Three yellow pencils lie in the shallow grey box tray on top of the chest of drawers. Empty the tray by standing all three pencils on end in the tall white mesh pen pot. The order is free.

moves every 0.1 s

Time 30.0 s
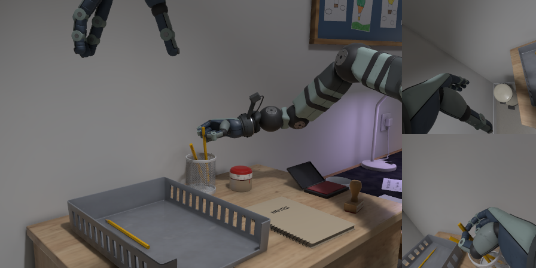C512 R503556503435529429426500568000t515529591i516544592m505538554r492535548e591506482 L480500368499600499600501493081t513510603i518411604m503411605r489410602e564460326

R500499497
hold
R501498498
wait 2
R502498499t501502499i500497498
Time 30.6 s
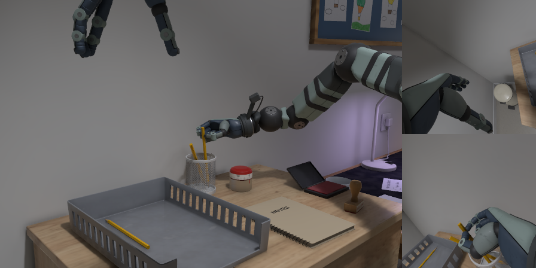C512 R503556503435529429426500568000t515529591i516544592m505538554r492535548e591506482 L480500368499600499600501493081t513510603i518411604m503411605r489410602e564460326

Rt499500500i500499500
R503498500t500499500i500501500
R504497501500499500500t500499500
R506495501503497500500t500499500i500502500
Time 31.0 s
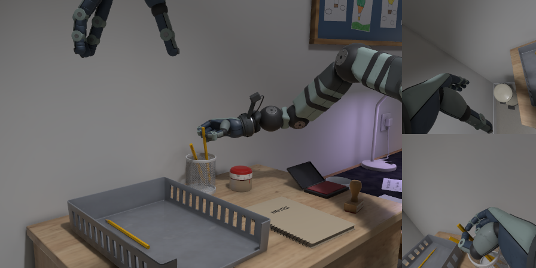C512 R503555503435529429426500568000t515528591i516545592m505538554r492535548e592507482 L480500368499600499600501493081t513510603i518411604m503411605r489410602e564460326

R507493500507495500500t500498500i500503500m500500501r500500501
R505490495512492500500t500495500i499508500m500499504r500499504
R503489487515489500500t499492501i498510500m500500505r500499505
R500489479516488500500t499491499i498511499m500500505r500499505
